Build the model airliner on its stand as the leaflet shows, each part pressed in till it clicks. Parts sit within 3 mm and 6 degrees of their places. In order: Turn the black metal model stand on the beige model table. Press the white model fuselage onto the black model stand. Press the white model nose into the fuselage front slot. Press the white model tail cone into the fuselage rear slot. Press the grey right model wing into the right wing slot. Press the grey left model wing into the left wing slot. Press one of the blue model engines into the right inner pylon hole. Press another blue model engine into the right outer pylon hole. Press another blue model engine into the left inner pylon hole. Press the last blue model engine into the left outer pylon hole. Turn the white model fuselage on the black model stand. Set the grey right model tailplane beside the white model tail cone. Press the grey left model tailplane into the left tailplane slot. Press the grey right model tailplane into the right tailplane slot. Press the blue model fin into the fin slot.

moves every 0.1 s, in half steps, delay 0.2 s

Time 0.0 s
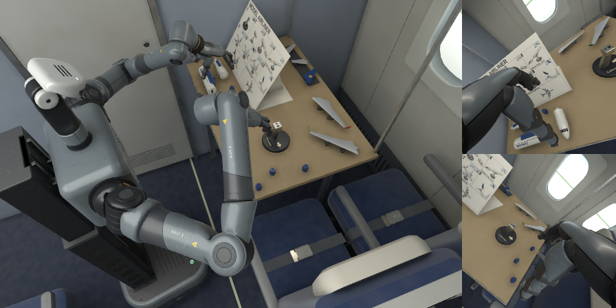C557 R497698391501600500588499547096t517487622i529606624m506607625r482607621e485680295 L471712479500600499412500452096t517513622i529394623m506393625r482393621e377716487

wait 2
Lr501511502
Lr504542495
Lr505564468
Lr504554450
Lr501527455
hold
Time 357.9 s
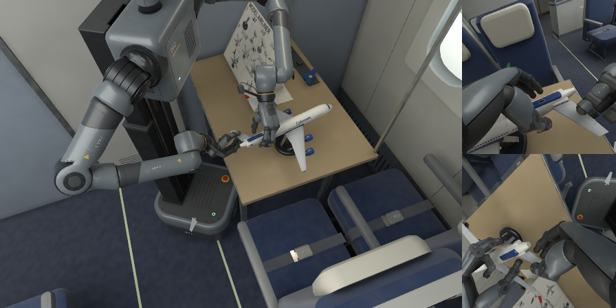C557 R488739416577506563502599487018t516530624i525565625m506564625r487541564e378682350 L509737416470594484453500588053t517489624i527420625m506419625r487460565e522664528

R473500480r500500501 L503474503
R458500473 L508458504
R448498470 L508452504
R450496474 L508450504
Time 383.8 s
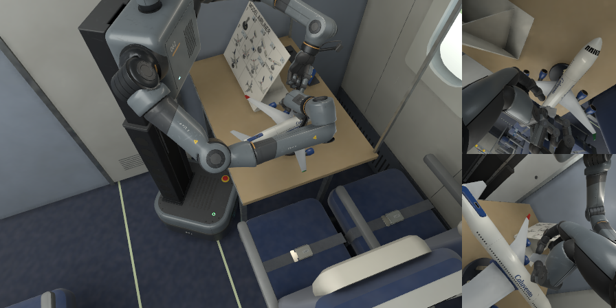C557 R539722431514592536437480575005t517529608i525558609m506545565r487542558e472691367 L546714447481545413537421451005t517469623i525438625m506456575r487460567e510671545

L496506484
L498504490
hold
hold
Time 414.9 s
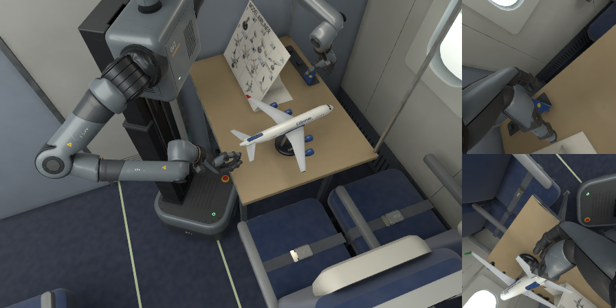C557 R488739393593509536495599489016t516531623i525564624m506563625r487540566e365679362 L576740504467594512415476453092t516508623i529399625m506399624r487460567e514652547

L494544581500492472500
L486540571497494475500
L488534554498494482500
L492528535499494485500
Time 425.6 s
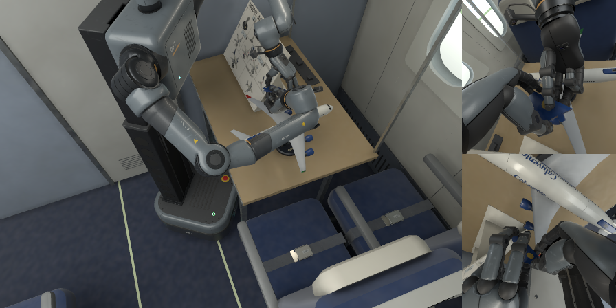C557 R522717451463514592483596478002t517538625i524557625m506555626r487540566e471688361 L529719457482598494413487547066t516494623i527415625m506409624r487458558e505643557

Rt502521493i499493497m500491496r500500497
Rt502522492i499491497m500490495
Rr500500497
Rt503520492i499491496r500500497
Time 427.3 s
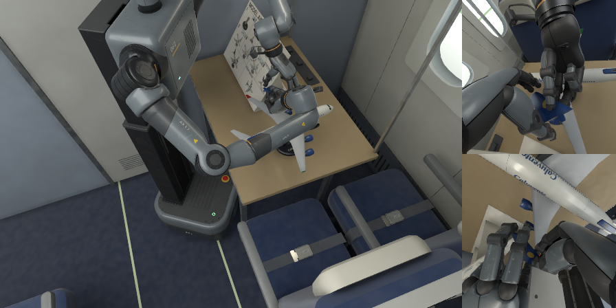C557 R522717451463514592483596478000t517540624i524557624m506555625r487542557e471688361 L529719457482598494413487547089t516506623i528401625m506399625r487459564e505643557

L522458503
R500500500498502501500 L528464496500502500500
R499500498495506508500 L519480495
R499498496489514517500 L508494497
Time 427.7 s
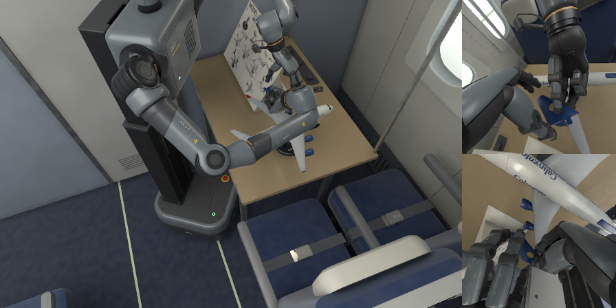C557 R522717451463514592483596478000t517540624i524557624m506555625r486543557e471688361 L532711458482598494413487547088t517506623i528401625m506401625r487460566e504640558

R495498493486520524500
R490496491482522528500 L500500500t500496500i500503500m500503500
R489496487479524529500 L502500499t500490500i499508500m500508500
R490494484478526532500e498496494 L503502497t500487500i499511500m500512500
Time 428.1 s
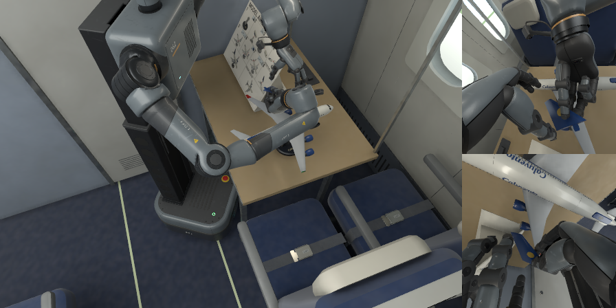C557 R522717450472518594467590473000t517540624i524557624m506555625r486543557e471687360 L534710458482598494413487548088t517505623i528401625m506401625r487460566e504640558

R489494481476528534500 L505502496t500493500i499511500m500512500
R488494479473530536500 L508502493502500499500t500494500i500504500m500505500
R487492477471532536500 L509502490t500496500i500504500m500504500
R487492477471532536500 L511504490t500494500i500501500m500501500
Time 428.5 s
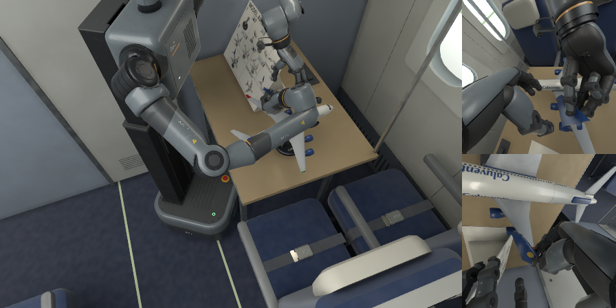C557 R520716447486529595441574468000t517540624i524557624m506555625r486543557e471685358 L535710457482598494413487548064t517494623i527413625m506413625r487460566e506640557

R487492475471532536500 L515504488502500499500t500498500m500502500
R487492475469532537500 L518504485t500497500i500501500e518500480
R486492473468532535500 L521506482502500499500t500501500e521504475
R488492473468532535500 L522508479502502499500
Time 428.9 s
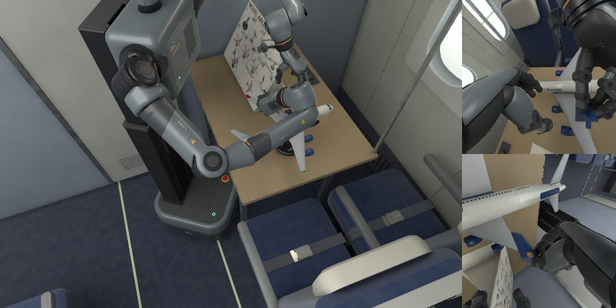C557 R518715441498548588417548472000t517540624i524557624m506555625r486543557e471682355 L538711454482598495413487548058t517490623i527415625m506415625r487460566e509642554

R486494473468532535500 L519510476502502495500
R488492474468532535500 L516512473502502489500
R487496477466532534500 L506518470501502480500
R487494477466532534500 L503520467500504477500
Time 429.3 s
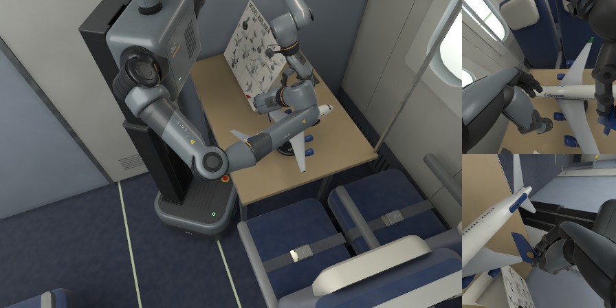C557 R515714434503570571402515489000t517540624i524557624m506555625r486543557e471680353 L543714449486599497413489549058t517490623i527416625m506416625r487460566e513644548

R487494475466532534500 L501520468497508475500
R488498474466532534500 L498518471495512474500
R491498476463532533500 L496516472490516472500
R490498478463532533500 L493514475488520474500
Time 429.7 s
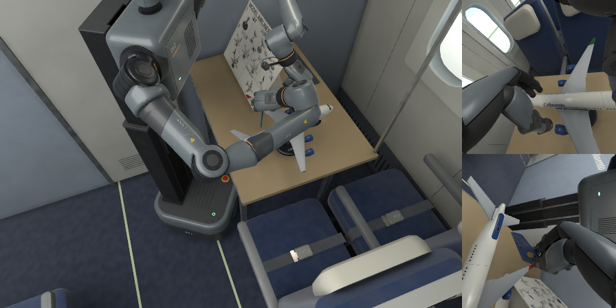C557 R512714429499585553401493509000t517540624i524557624m506555625r486543557e472677352 L544717443501600497415503553058t517490623i527416625m506416625r487460566e517648544

R490500478462532531500 L498514482493526481500
R492502477462532531500 L503516486498532488500
R492504477462532531500 L509516490502534495500
R492506479462532531500 L510516492506534500500
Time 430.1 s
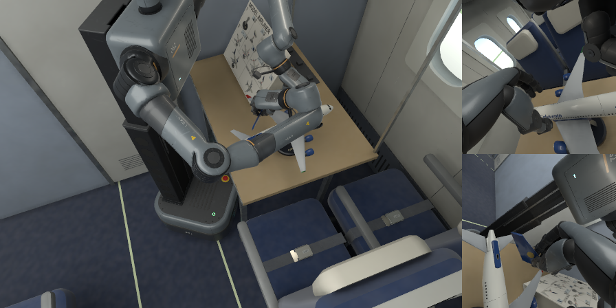C557 R510714422486595527412476541000t517540624i524557624m506555625r486543557e473674351 L544721438517598489429520568058t517490623i527416625m506416625r487460566e516651544

R494508479462532529500 L509514495510530503500
R495510481462530529500 L508512497510526505500
R494514483462532529500 L506510500508520505500
R494516485462532529500 L506508500508516504500
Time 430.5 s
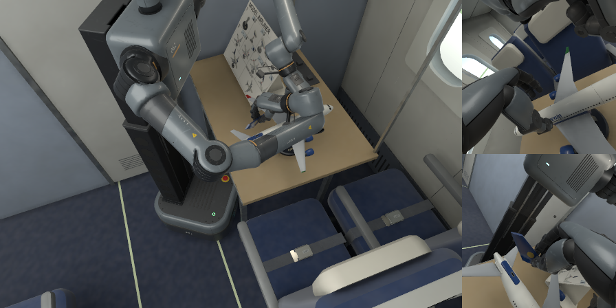C557 R508716417468595505431474567000t517540624i524557624m506555625r486543557e474672351 L546724436513599492446514583058t517490623i527416625m506416625r487460566e518647542

R498520488463528526500 L504506501505512502500
R499520492468526522500 L502506499503508503500
R498520494475520518500 L503504501503506501500
R499516498481514513500 L500502500
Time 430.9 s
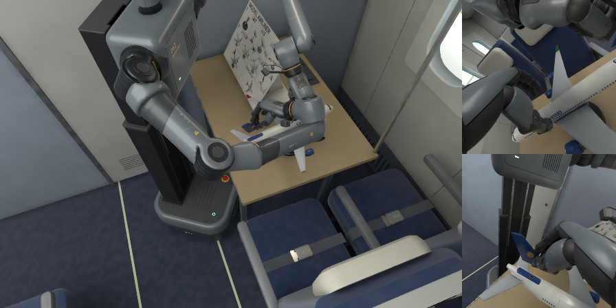C557 R507719414451587490450481584000t517540624i524557624m506555625r486543557e475672352 L547726436511599495454510588058t517490623i527416625m506416625r487460566e519645540

R500508500490508508500
R500502500
hold
hold
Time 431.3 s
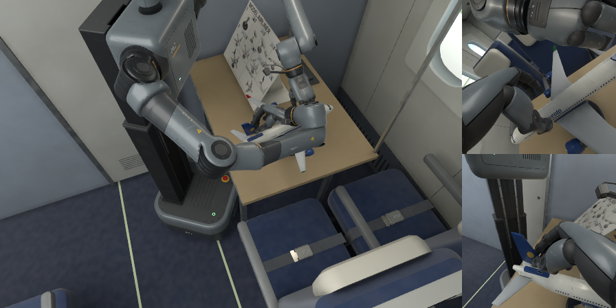C557 R506722413443581486460488591000t517540624i524557624m506555625r486543557e476672354 L547726436510599495455509589058t517490623i527416625m506416625r487460566e519645540

hold
hold
L499498498
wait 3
R498506501501498497500t503520492i499489496 L500518500
R496512501502494495500 L501534502501502502500
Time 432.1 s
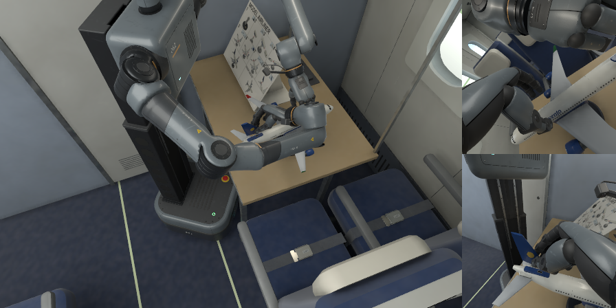C557 R506722413443581486459488590000t517540624i524557624m506555625r486543557e476672353 L547726436510599495455509589058t517490623i527416625m506416625r487460566e519645540

R494516502504494494500 L503538501
R497514503504494494500 L503534501
R498508501 L500530500
L500524500t500497500i500502500m500503500
